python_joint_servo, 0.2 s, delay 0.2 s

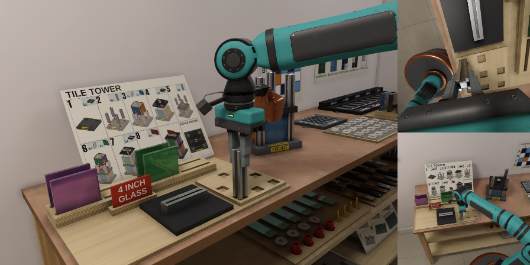R joints -45 -13 112 0 81 124, 386 328 111, 0 0 -100, 98 19 0, 24. Base. Camera -189 708 371, 87 -42 -27, -45 -89 -5
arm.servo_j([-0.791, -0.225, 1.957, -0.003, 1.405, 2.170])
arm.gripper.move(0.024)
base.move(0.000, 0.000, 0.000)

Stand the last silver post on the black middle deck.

arm.servo_j([-0.707, -0.210, 1.846, -0.003, 1.503, 2.103])
arm.gripper.move(0.000)
